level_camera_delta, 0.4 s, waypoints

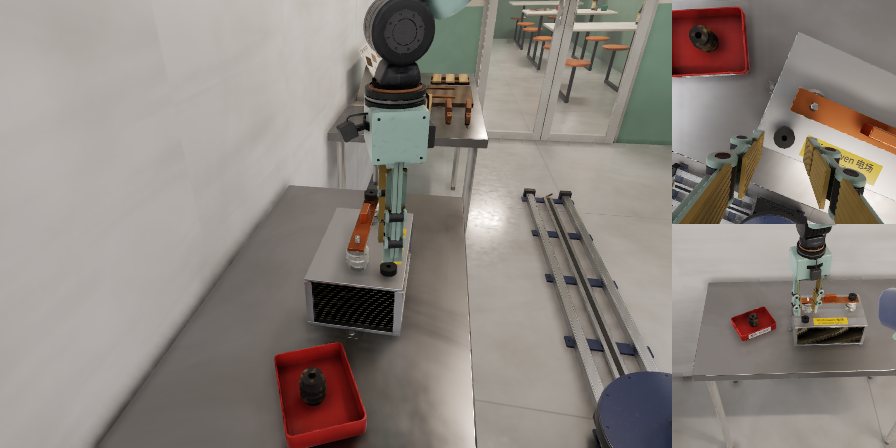R 82 410 645, 0 100 0, -4 0 100, 52. Camera 599, -2 51 86, 100 3 0

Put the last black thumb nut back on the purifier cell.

R499548500500501500500
